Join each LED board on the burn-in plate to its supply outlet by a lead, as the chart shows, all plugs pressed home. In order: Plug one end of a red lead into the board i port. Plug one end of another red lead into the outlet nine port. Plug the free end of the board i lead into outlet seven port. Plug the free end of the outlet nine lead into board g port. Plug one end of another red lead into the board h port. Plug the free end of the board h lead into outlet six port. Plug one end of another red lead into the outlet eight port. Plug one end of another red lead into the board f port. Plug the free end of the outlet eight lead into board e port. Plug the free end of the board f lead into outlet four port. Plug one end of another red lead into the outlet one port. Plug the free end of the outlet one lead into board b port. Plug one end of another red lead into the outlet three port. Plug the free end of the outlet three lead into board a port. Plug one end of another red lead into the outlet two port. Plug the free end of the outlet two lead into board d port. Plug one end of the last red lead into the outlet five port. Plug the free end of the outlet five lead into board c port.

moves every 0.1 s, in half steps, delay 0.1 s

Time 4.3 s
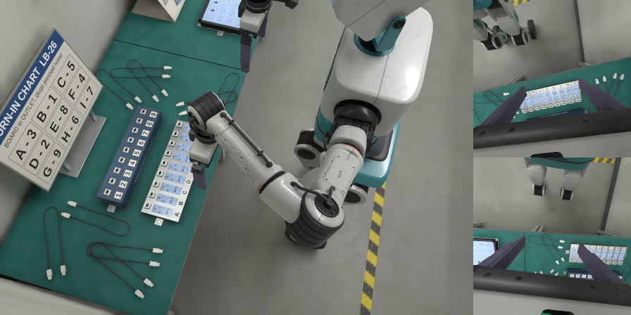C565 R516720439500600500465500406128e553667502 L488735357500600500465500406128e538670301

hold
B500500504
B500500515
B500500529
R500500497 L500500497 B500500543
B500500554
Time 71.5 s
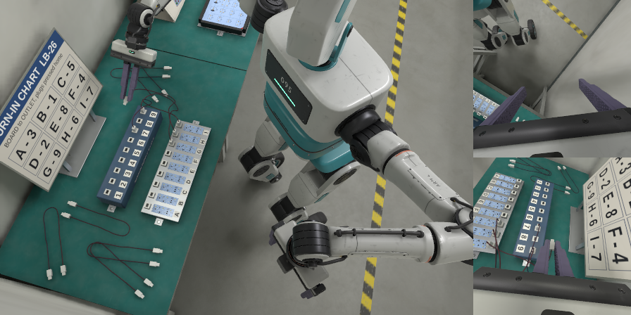C565 R415764427474579444404483520012e480705525 L535735290500600500549500413128e611670293

R526488466542452513500
R520496471540454515500
R515498475540454515500
R508500476540454518500
R504500478541456519500
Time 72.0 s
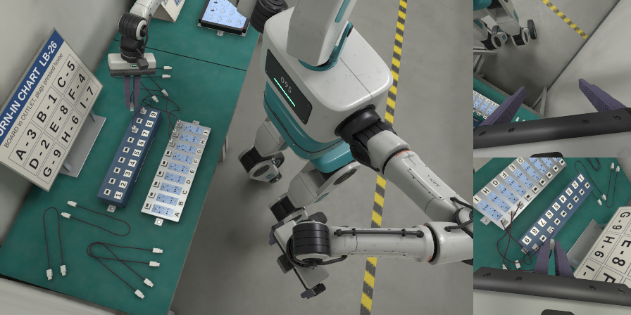C565 R421761419482593469410472467012e466697510 L535735290500600500549500413128e611670293

R498502477541458522500
R496506474541458522500
R494518473543458523500
R490532471543460526500
R489536464541462528500
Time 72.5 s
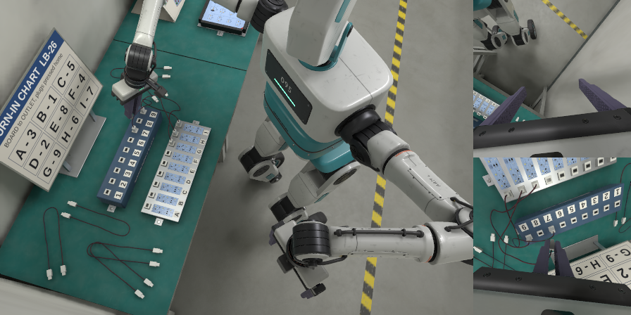C565 R420764412468595498439478424012e455690489 L535735290500600500549500413128e611670293

R492530459541464530500
R497514455542466532500
R500502452538470530500
R503518468526480520500
R504540486511492509500
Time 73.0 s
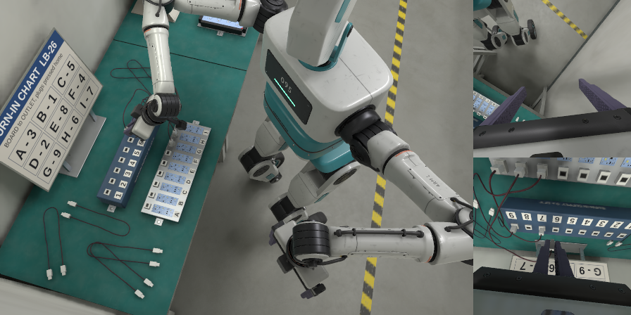C565 R419770400441579517470499405012e451688460 L535735290500600500549500413128e611670293

R502532496503498503500
hold
hold
hold
R499504501
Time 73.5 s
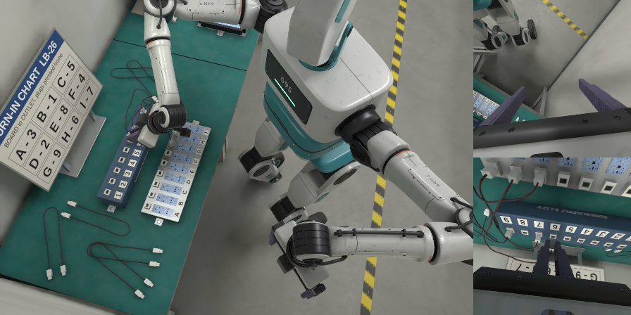C565 R419775399439577519472501404012e451691454 L535735290500600500549500413128e611670293

R497510500
R497514500
R500514500
R500514500
R500514500
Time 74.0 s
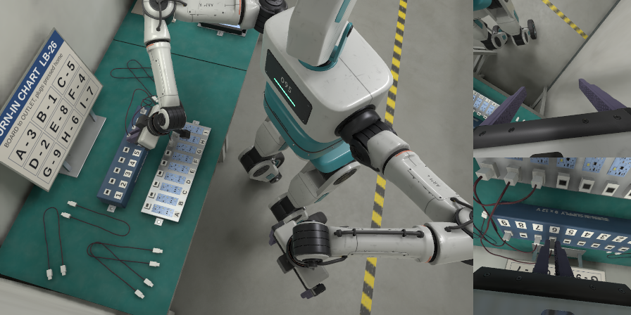C565 R419778399439577519472501404012e451693453 L535735290500600500549500413128e611670293

R500516500500498500500
R500520500
R500522500
R499524501
R499522501499500496500
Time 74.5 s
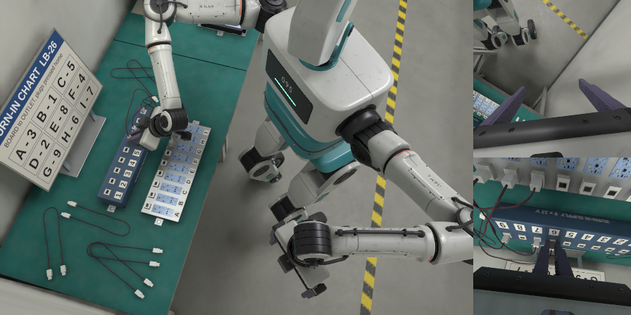C565 R419780399437576518473501404012e451694452 L536735290500600500549500413128e611670293

hold
hold
R500506500
R500498500499500496513
R500496500
hold
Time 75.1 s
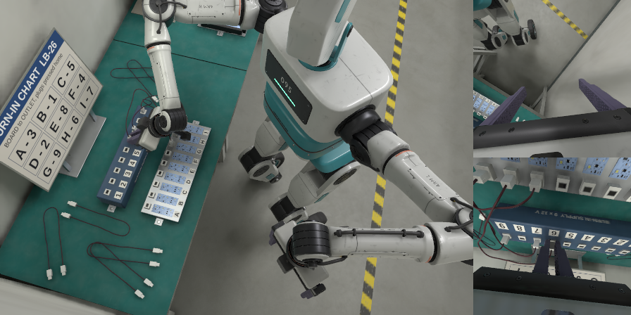C565 R419780399438576518472501404012e451694453 L535735290500600500549500413128e611670293

hold
hold
hold
R503498500
R516478497
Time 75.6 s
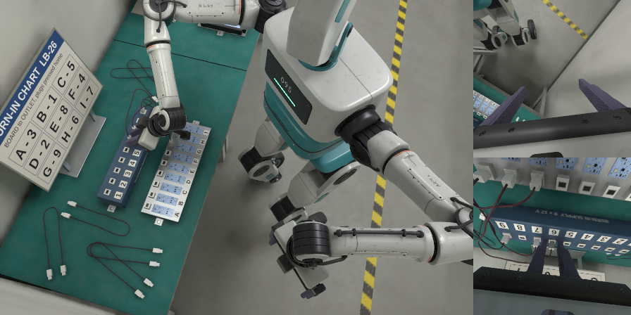C565 R419779399439577518472500404025e451694453 L535735290500600500549500413128e611670293

R529452493
R527420492499500496500
R518402502499500487500
R508414539497498473500
R505442577494498460500
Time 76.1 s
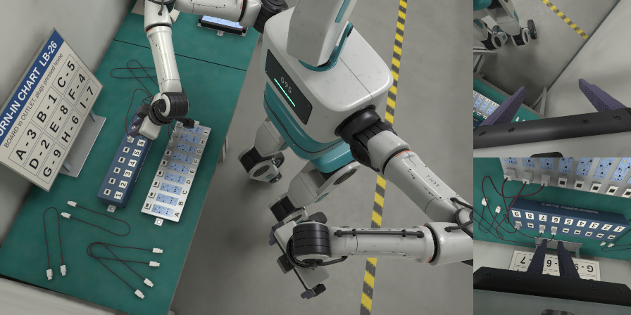C565 R425760399444581517473501404025e452685457 L535735289500600500549500413128e611670293

R503478602491498451500
R503510613490498450500
R501524618490500450500
R502526616491498451500e534534601
R502526616490498453500e535532581
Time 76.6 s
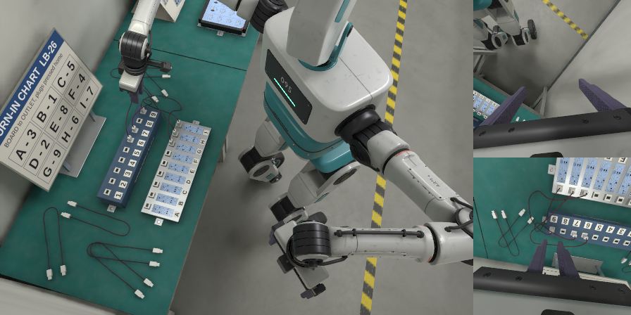C565 R425759428486599507476504403025e457688492 L535735290500600500549500413128e611670293

R502524616490498453500e532536565
R504526618491498451500e523530544
R504528615490496453500
R506536611488496454500
R508548601488498454500
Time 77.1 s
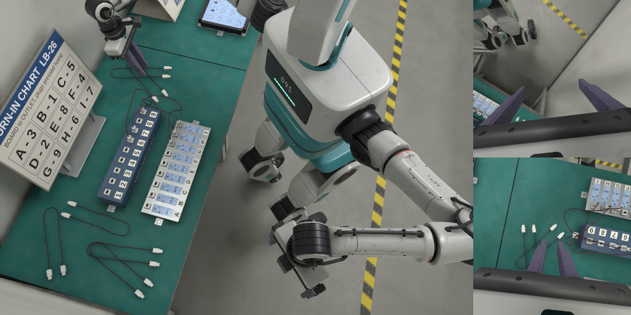C565 R426766460531595496480502402025e465697508 L535735290500600500549500413128e611670293

R512572576490498456500
R516590548491496460500
R514584522496498477500
R510564505499500493500
R506532500
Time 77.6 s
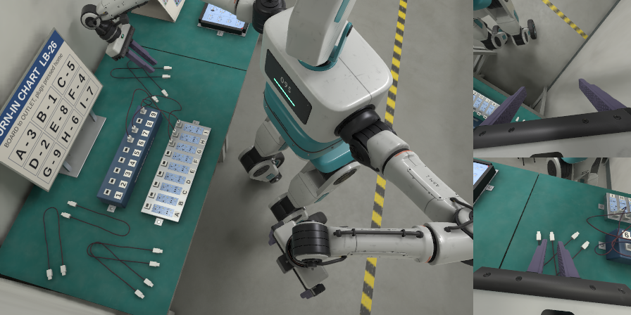C565 R430786475561579489482500402025e458708499 L535735290500600500549500413128e611670293

R501510499
hold
hold
R509502498
R520504495
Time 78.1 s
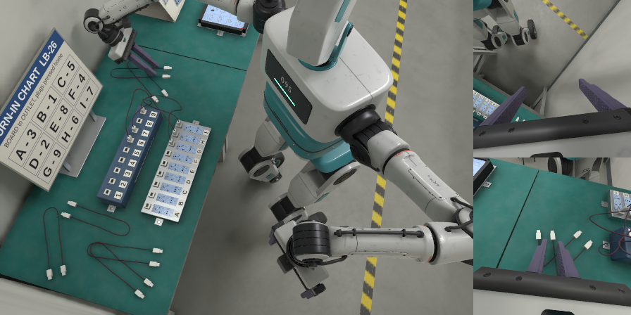C565 R430789475561579489482500402025e458710499 L535735290500600500549500413128e611670293

R530506494
R533508495
R524512494
R516516497
R509516498
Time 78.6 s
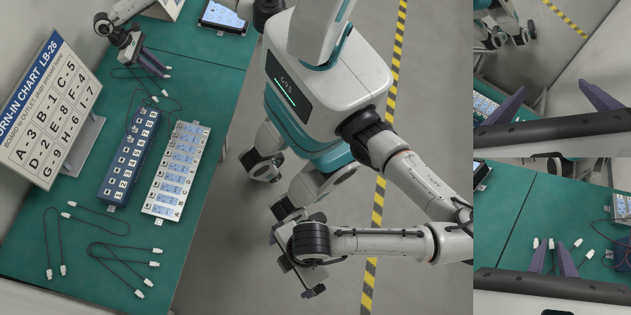C565 R437791474560579489482500402025e462709505 L535735290500600500549500413128e611670293

R503514500
R500514500
R500512500
hold
hold
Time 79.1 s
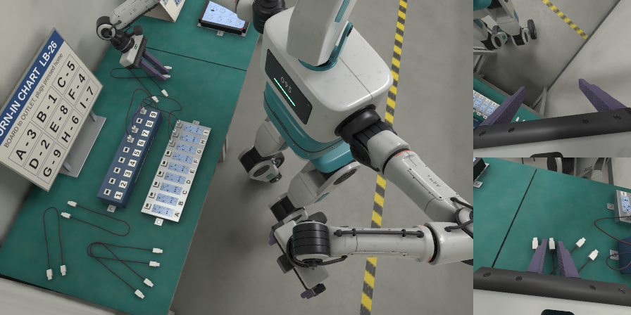C565 R438795473560579489482500402025e462710505 L535735290500600500549500413128e611670293

R500500500500500500475
hold
hold
hold
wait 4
R500474500e504482507
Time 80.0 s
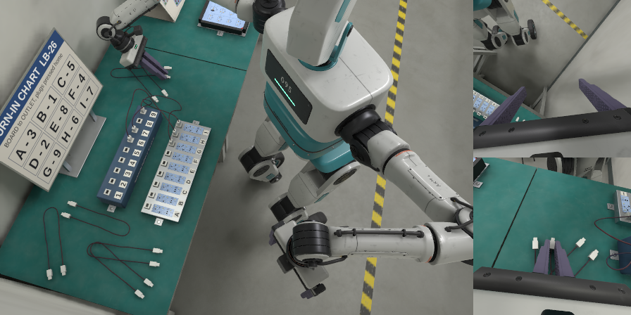C565 R438795474561579489482500402012e462710505 L535735290500600500549500413128e611670293

R499446499501500504500
R498424491506502522500
R497414484512502537500
R492416464514500549500
R485426441516500553500
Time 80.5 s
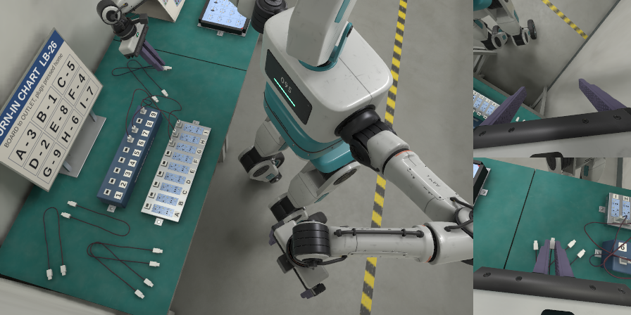C565 R438777471542591494481502402012e469703515 L535735290500600500549500413128e610670293

R480442421516502556500
R476458411515502559500
R475468407515502559500
R474472402513502559500e455464441
R474472402513502559500
